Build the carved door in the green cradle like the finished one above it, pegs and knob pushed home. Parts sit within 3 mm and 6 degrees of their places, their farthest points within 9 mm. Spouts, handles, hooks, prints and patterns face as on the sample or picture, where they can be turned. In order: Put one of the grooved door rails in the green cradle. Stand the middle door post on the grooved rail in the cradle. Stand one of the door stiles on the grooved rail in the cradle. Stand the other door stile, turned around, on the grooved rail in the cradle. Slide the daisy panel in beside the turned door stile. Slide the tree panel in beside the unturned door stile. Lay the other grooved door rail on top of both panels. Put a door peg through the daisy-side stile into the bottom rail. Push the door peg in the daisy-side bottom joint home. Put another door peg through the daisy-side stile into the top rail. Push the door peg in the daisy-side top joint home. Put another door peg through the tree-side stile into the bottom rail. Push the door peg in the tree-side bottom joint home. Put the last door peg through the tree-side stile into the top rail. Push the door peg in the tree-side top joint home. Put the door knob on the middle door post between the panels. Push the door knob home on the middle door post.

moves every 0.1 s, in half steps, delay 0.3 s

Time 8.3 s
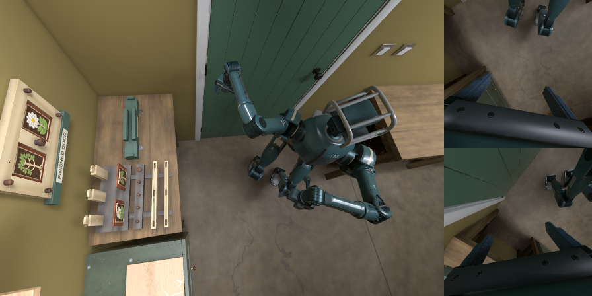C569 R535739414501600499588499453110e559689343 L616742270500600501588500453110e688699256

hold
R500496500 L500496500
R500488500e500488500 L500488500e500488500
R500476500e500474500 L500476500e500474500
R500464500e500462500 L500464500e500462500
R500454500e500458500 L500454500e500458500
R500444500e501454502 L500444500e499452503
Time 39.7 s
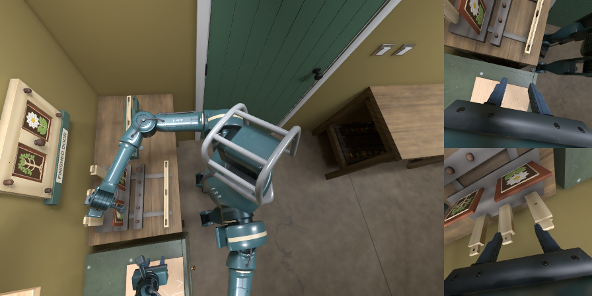C569 R394733263453588500493496400067e447682333 L461732211497594534599499512044e528683155

R488518497
R496510500
R499504498
hold
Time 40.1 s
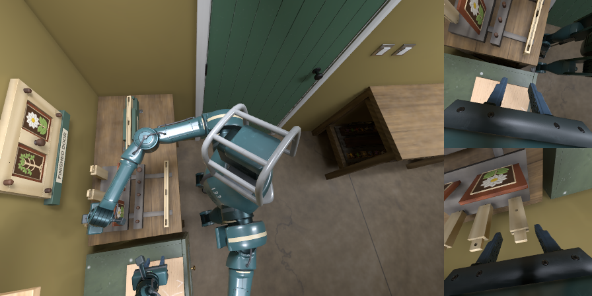C569 R391738250449586496508500400067e450686320 L461732211497594534599499512044e528683155

hold
hold
hold
R491514500
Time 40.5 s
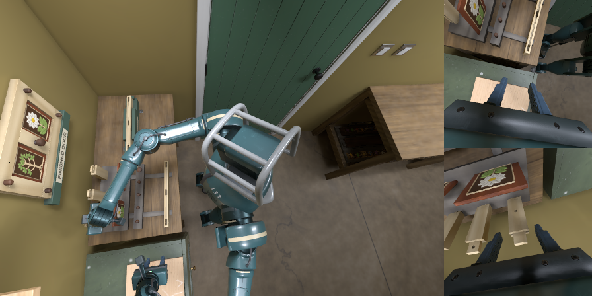C569 R391739250449586496508500400067e450686320 L461732211497594534599499512044e528683155

R481530497500500500488
R472546497
R468554497
R471550498
R479536496
R490518498
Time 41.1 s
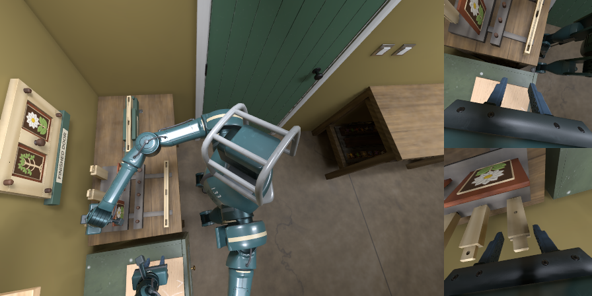C569 R387745250449586496508500400057e452690317 L461732211497594534599499512044e528683155

R497506499
hold
R500500500500500500476
R500500500
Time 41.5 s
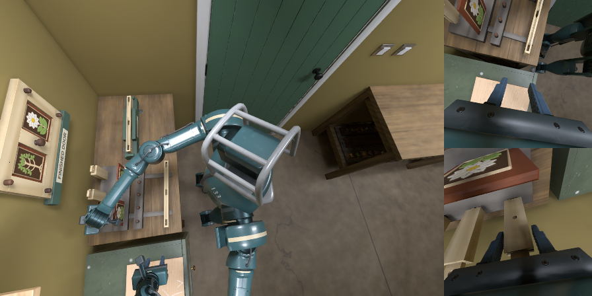C569 R383752249449586496508500400055e454695311 L461732211497594534599499512044e528683155

hold
hold
hold
hold
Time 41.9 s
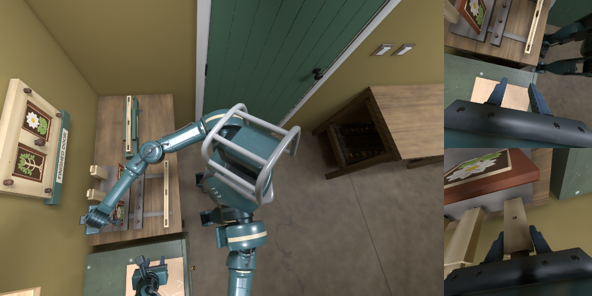C569 R382753249449586496508500400045e454695312 L461732211497594534599499512044e528683155

R500482500
R501462502
R503436507
R510416517
R522406536500498500500
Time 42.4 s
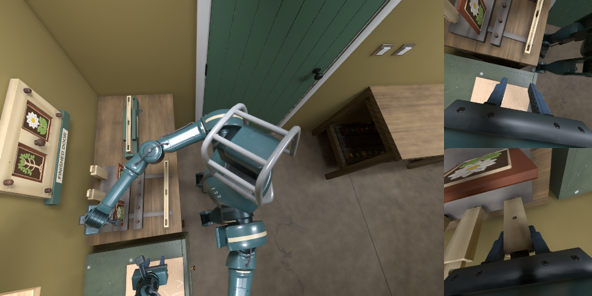C569 R382750249449586496508500400044e454695312 L461732211497594534599499512044e528683155

R533408551
R537410560
R538410562
R540412565
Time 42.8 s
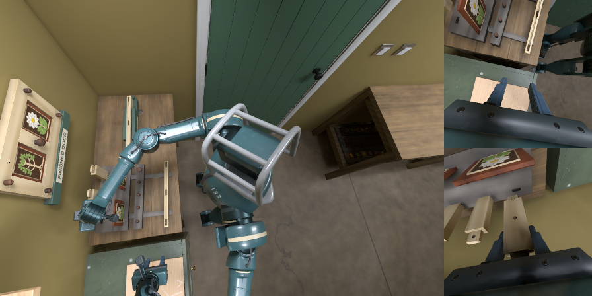C569 R386733254449586495509500400044e450685320 L461732211497594534599499512044e528683155

R538416571
R534426581499498498500
R530440592
R521462602502498499500
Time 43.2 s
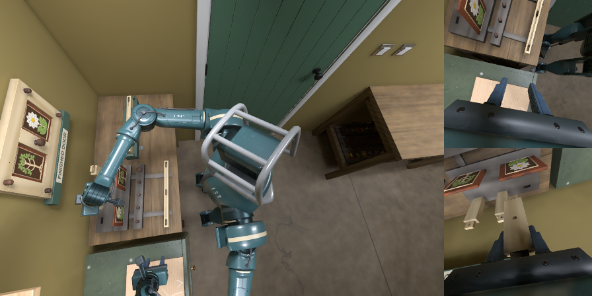C569 R394715267449586495509499400044e448673338 L461732211497594534599499512044e528683155

R514482610
R507502615
R503516615
R500524614499498498500
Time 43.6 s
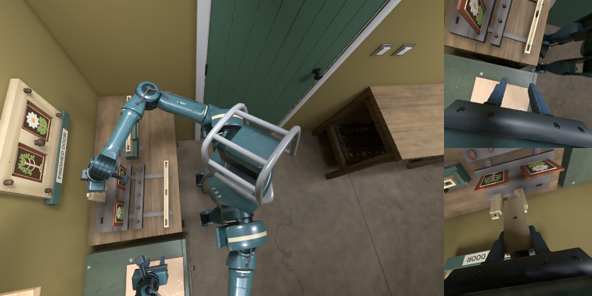C569 R400704287449586494511500401044e450667358 L461732211497594534599499512044e528683155

R497524613
R497522613
R499522612
R500524614502498499500
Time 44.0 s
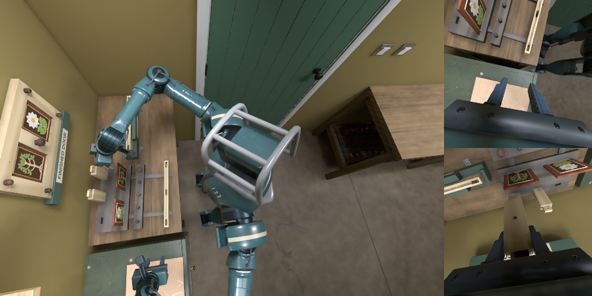C569 R401707311449586494511499401044e456670380 L461732211497594534599499512044e528683155

R499524612
R499524612
R497526611500500500500
R497528611
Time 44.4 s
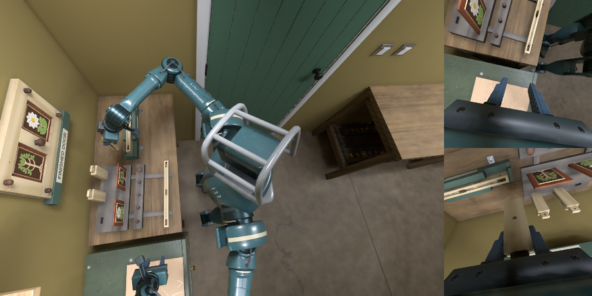C569 R401712335449586494513500401044e468676398 L461732211497594534599499512044e528683155

R497530611
R495532607
R495536598500498500500
R498536564
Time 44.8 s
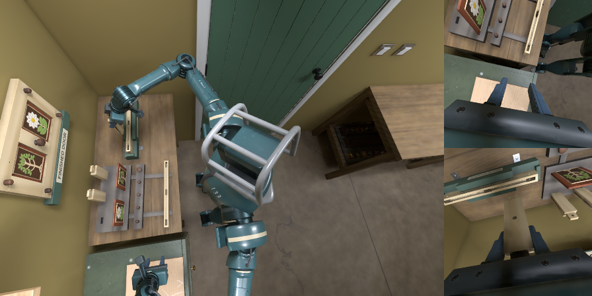C569 R400718358449586494513500401044e481682410 L461732211497594534599499512044e528683155

R500532529
R499522507
R499510503
hold
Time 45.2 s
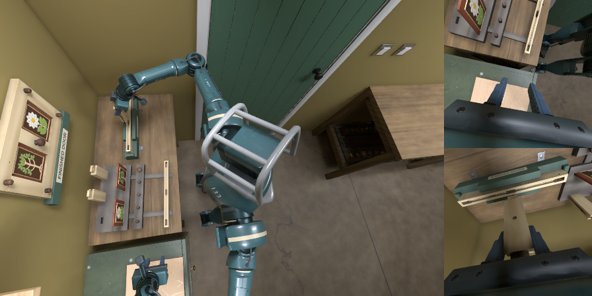C569 R400725375449586493514500401044e492686416 L461732211497594534599499512044e528683155

hold
hold
hold
hold
R504506498
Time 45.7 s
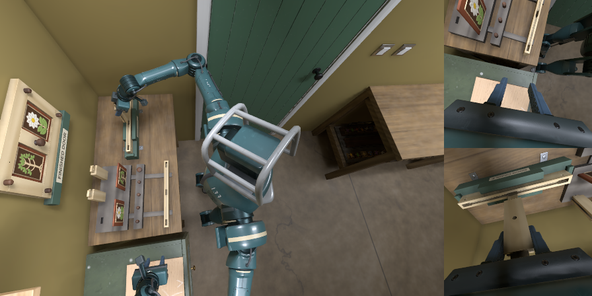C569 R400727376449586493514500401044e492686416 L461732211497594534599499512044e528683155

R505514498
R504520500501500502500
R503520501
R502522499
R502524499
R500538500
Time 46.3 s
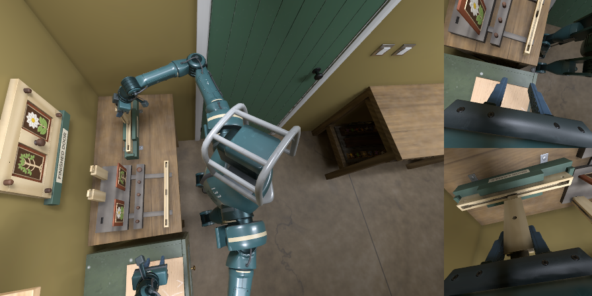C569 R400730375449586493514501401044e493687417 L461732211497594534599499512044e528683155

R501548502
R501548502
R501546502
R498542501
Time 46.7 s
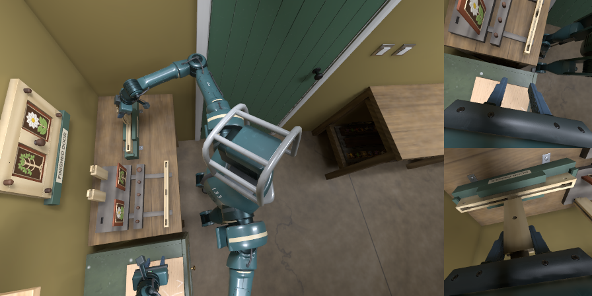C569 R401732375448585494514501401044e494687417 L462732211496594534599499512044e528683155

R499538503
R501538502
R503538501500502496500
hold
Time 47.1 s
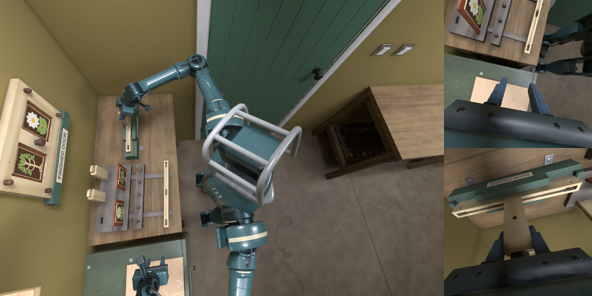C569 R400737375447585493514501401045e494688417 L462732211496594534599499512044e528683155

hold
R502520499
R501504497500500496512
R501500497
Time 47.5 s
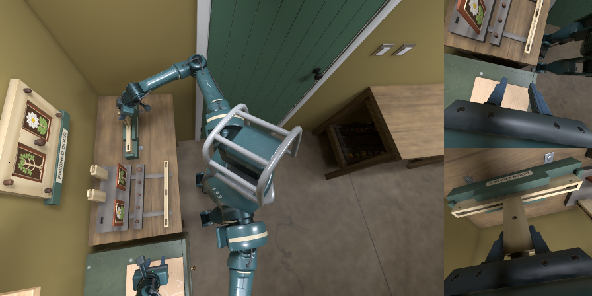C569 R400737375446584493514500401044e494688417 L462732211496594534599499512044e528683155

hold
hold
hold
hold
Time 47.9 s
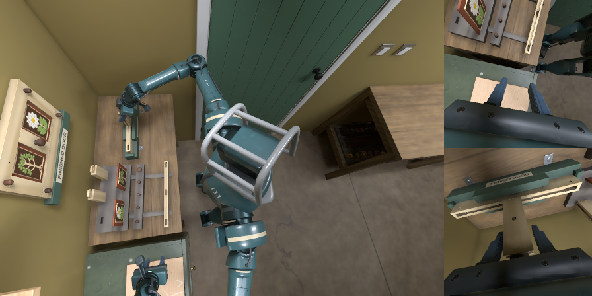C569 R400738375447585493514500401056e494689417 L461732211497594534599499512044e528683155

hold
R500500500
R500496500
R500484500
R500466500
R500448500
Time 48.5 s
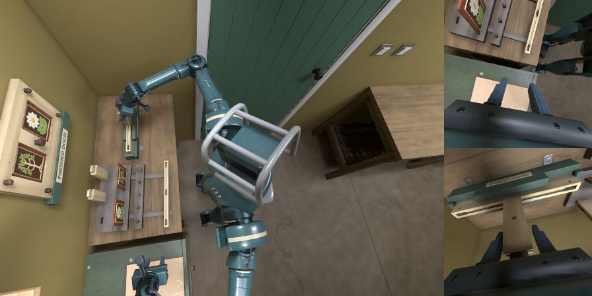C569 R400737375448585493514500401056e494688417 L461732211497594534599499512044e528683155

R500434500
R500428500e497480497 Le501500502
R498428495500500500511
R493432468501502497500
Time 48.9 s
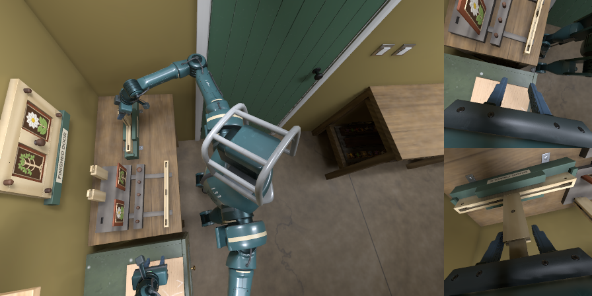C569 R400731375448585493514500401056e494687417 L461732211497594534599499512044e528683155

R488446438500502496500
R482470410500502496500
R480498400501502493500
R480522395501502493500
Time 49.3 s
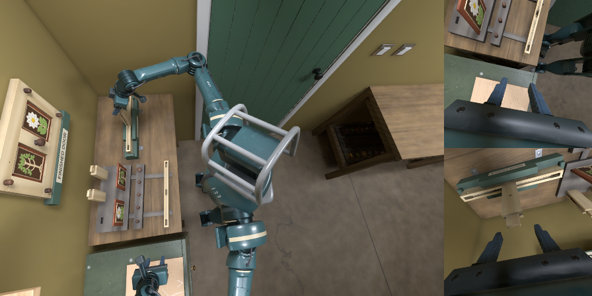C569 R400716373448585493513500401067e491683416 L461732211497594534599499512044e528683155

R479534398501502493500
R479540398499502494500e436492439
R480542400499502494500
R481542399502502495500
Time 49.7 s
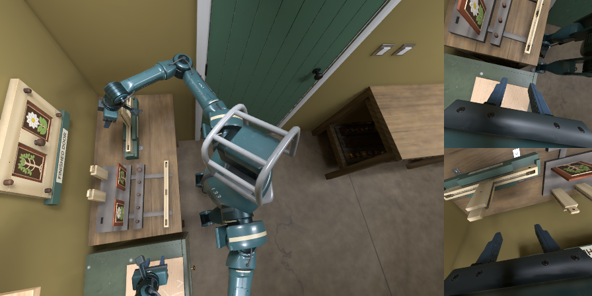C569 R396714353452588494511500401067e476680406 L461732211497594534599499512044e528683155

R481542399502502495500
R480542400499502494500
R481542403499502494500
R479546409500502496500
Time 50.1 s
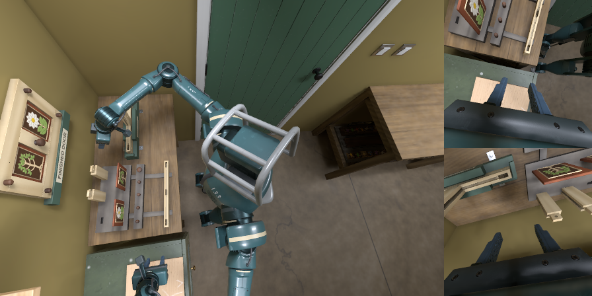C569 R391722332456590496510500400067e462679392 L461732211497594534599499512044e528683155

R480550421500502496500
R483544451
R487532480
R492516497
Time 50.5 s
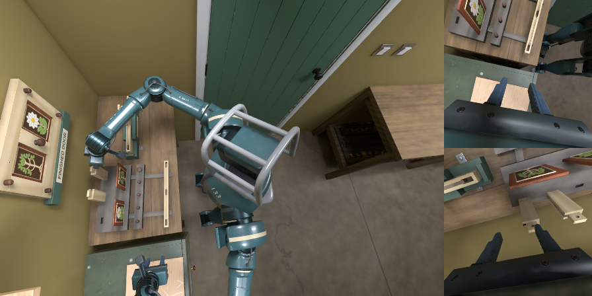C569 R387731311460592497508500400067e452682374 L461732211497594534599499512044e528683155

R496508500
hold
hold
hold
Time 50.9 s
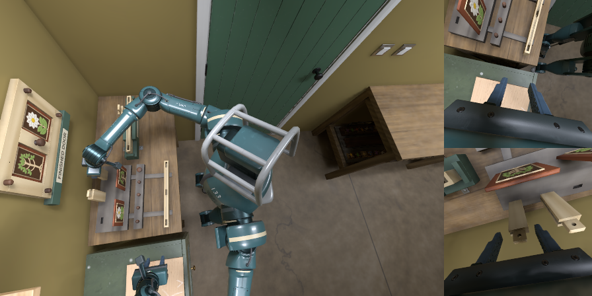C569 R384739305462592497508500400067e449685367 L461732211497594534599499512044e528683155

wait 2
R496514500
R491532500500498500488
R484550498501498497500
R479556496
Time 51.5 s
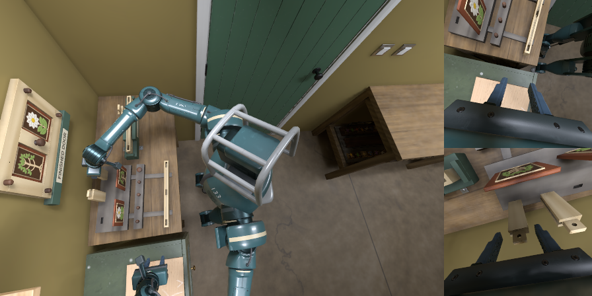C569 R383739304461592497508500400067e449685367 L461732211497594534599499512044e528683155

R481548497
R487536499
R494518501
R497508499
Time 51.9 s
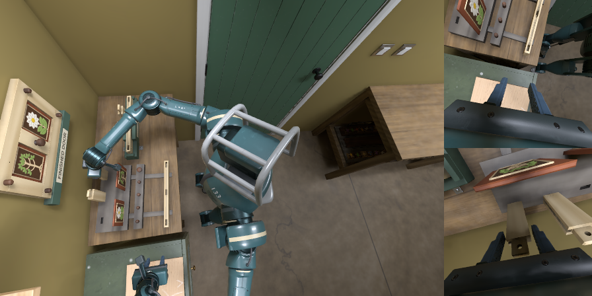C569 R380748304463593497509500400055e448690364 L461732211497594534599499512044e528683155

hold
R500500500500500500476
hold
hold
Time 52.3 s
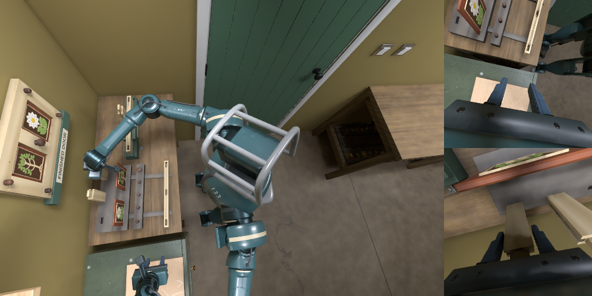C569 R378753304463593497509500400055e448692362 L461732211497594534599499512044e528683155

hold
hold
hold
R500484500
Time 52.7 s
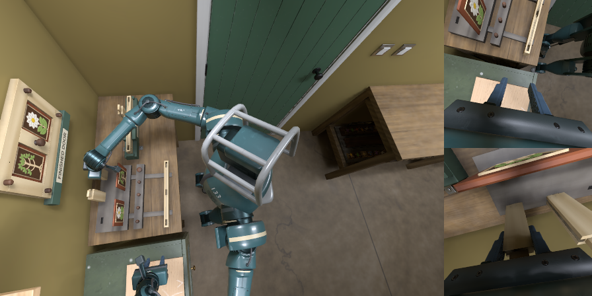C569 R378753304463593497509500400045e448692362 L461732211497594534599499512044e528683155

R501466502
R504442509
R512428521
R524430549500498500500
R539444573
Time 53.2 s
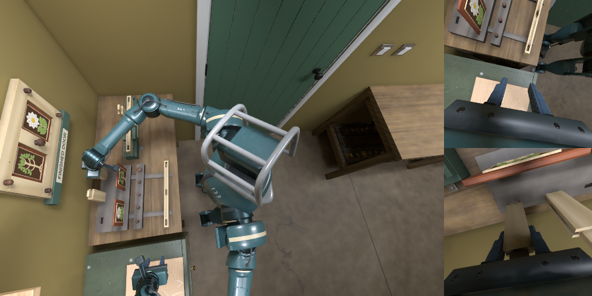C569 R379748304463593497509500400044e448691362 L461732211497594534599499512044e528683155

R545454587500498500500
R547454586500496500500
R554456583
R562460580
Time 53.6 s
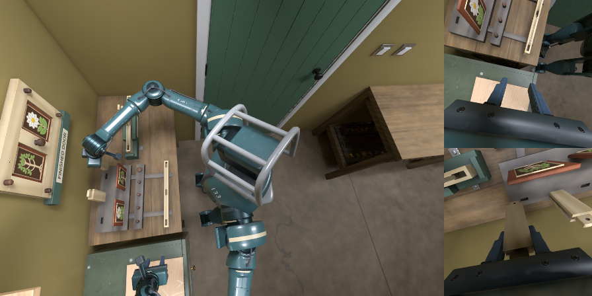C569 R385735315462592496510500400044e452684374 L461732211497594534599499512044e528683155

R571468571500498500500e561486578
R573482557500496500500
R555502535
R527518516
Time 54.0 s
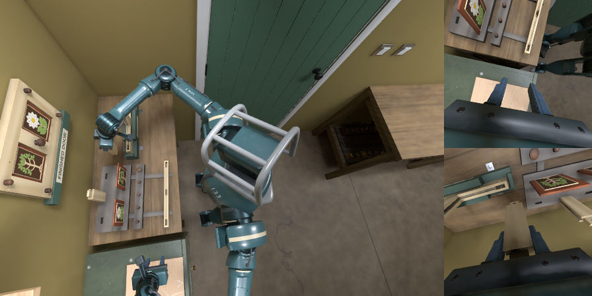C569 R396726333462592495512500401044e462681392 L461732211497594534599499512044e528683155

R509520505
hold
hold
R500500500
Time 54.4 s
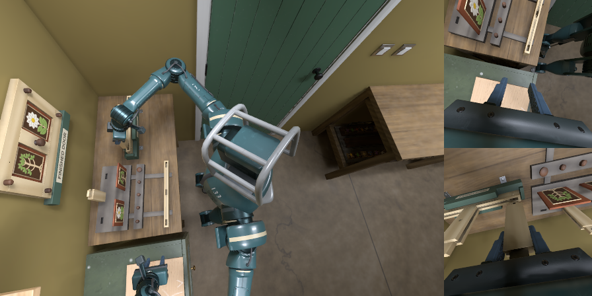C569 R406727339462592495513500401044e471681402 L461732211497594534599499512044e528683155

hold
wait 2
R500508500
R500516500
R500520500501500497500
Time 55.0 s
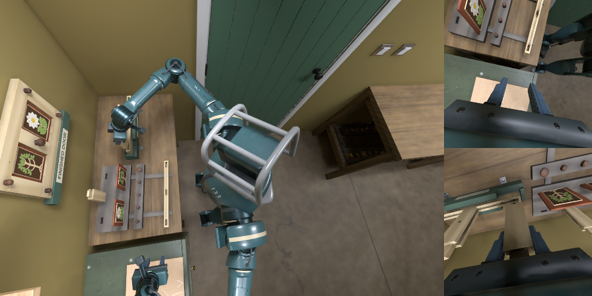C569 R406727339462592495513500401044e471682402 L461732211497594534599499512044e528683155

R500520500
R500522500
R501526502
R501538502
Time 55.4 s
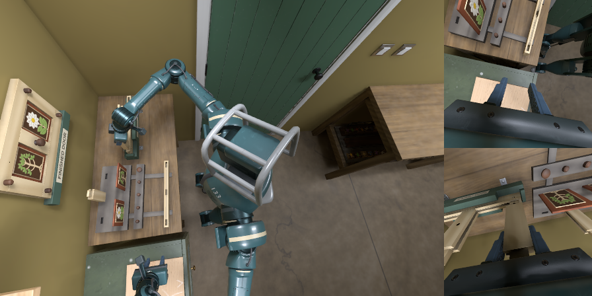C569 R406731339463593495513500401044e471683402 L461732211497594534599499512044e528683155

R501546502
R499546503
R499542503
R499538503
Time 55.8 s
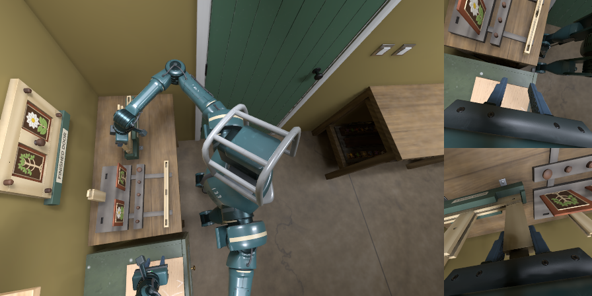C569 R406734339462592495513500401044e471684402 L462732211497594534599499512044e528683155

R500538504
hold
R502538504
hold
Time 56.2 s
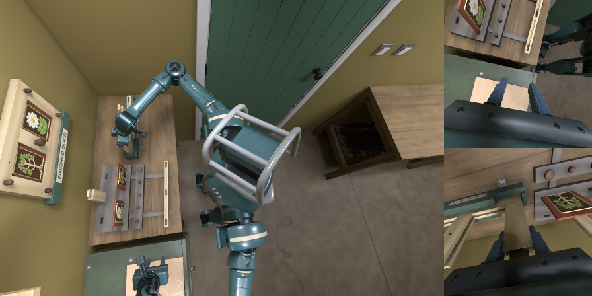C569 R406738339461592495513500401045e471685402 L462732211496594534599499512044e528683155

hold
R501520502500500496500
R503504501501498497512
R502502499
hold
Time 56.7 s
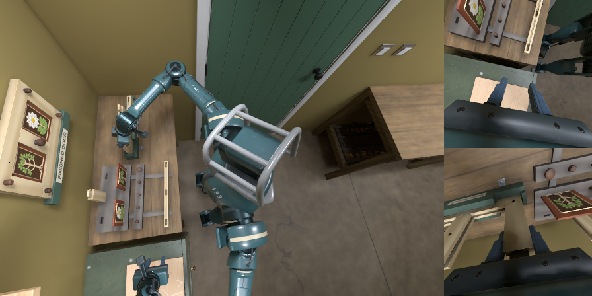C569 R406738339460592495513500401045e471686402 L462732211496594534599499512044e528683155

hold
R500498500
hold
hold
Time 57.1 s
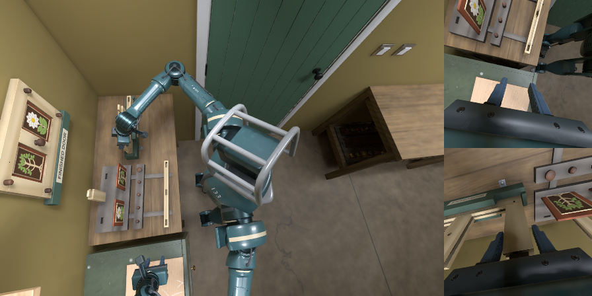C569 R406738339461592495514500401057e471686402 L461732211497594534599499512044e528683155

R500484500
R500468500
R500450500
R501438502
R500430500e501468497
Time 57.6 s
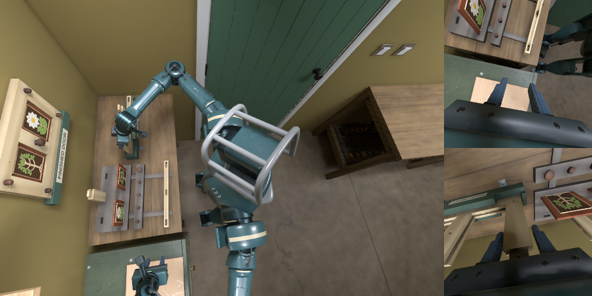C569 R406736339461592495514500401057e471685402 L461732211497594534599499512044e528683155

R498430496500500500511
R493432479499502498500
R486436458500502496500
R478458431501502493500
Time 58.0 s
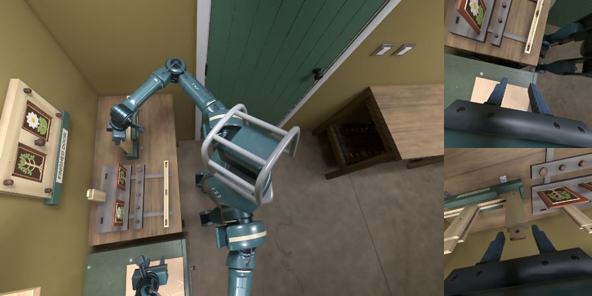C569 R406723339461592495514500401057e471681402 L461732211497594534599499512044e528683155

R471482410501502493500
R467506401500502491500
R467520401500502491500
R470528402500502491500
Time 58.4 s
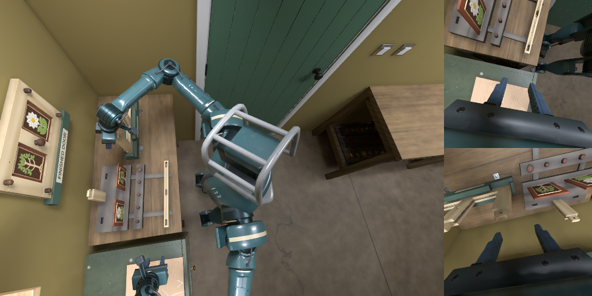C569 R403712328465593495513500401068e465675394 L461732211497594534599499512044e528683155

R470530402501502493500
R468532403501502493500
R469536405500502491500
R470544408500502491500
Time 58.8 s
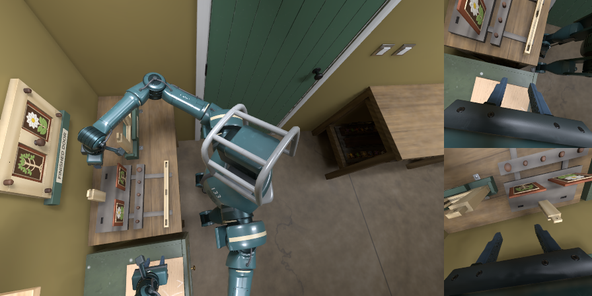C569 R396716308471596496511499401068e453674374 L461732211497594534599499512044e528683155

R471552414499502494500
R473562424499502494500
R475566439500502496500
R482556464501502497500
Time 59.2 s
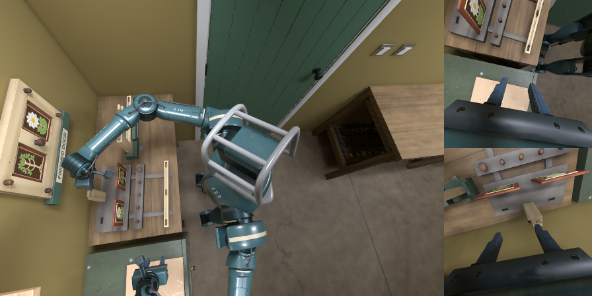C569 R389724288478598498509500400068e447677351 L461732211497594534599499512044e528683155

R489540485
R493520499
R496510500
hold
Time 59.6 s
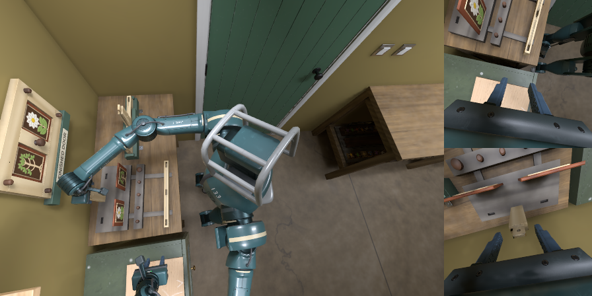C569 R385736277482598498507500400068e447684332 L461732211497594534599499512044e528683155

hold
hold
hold
hold
